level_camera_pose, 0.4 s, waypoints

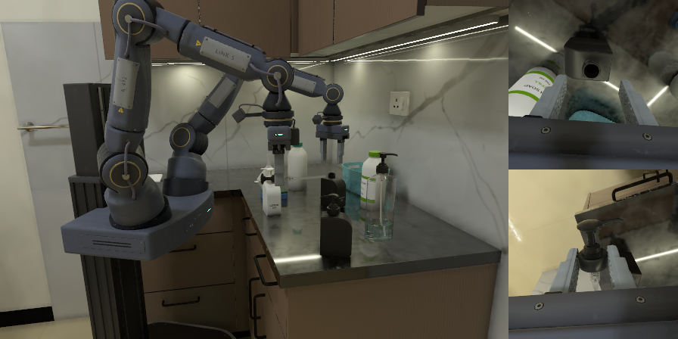R 51 194 747, 0 100 0, 4 0 100, 32. L 266 238 1173, 0 100 0, -61 0 79, 60. Base. Camera 411, -1 22 97, 100 3 0
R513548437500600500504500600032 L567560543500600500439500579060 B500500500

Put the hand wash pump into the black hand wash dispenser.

R513548437500600500504500600022 L567573543500600500437500578047
